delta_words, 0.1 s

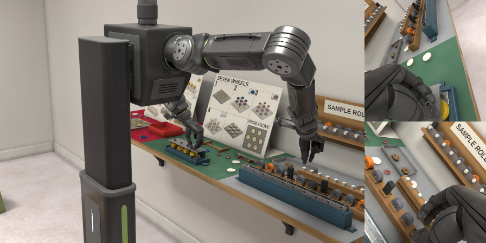R 397 489 1332, 0 100 0, 60 0 80, 16, tips 12 25 104, 20 54 105, 5 54 106, -8 33 55, -18 33 50. L 51 575 1707, -1 100 0, -90 -1 44, 2, tips 14 -30 104, 20 -45 104, 5 -45 105, -8 -34 53, -18 -33 48. Base. Camera 640, 0 27 96, 100 -1 0

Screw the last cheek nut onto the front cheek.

R right 0 tipaway 0 open 1t500500500i500500500m500500500r500500500l500500500 L up 1 away 2 tipnear 1 cw 28 close 2t500491497i500502499m500505498r500500498l501500498 B500500500
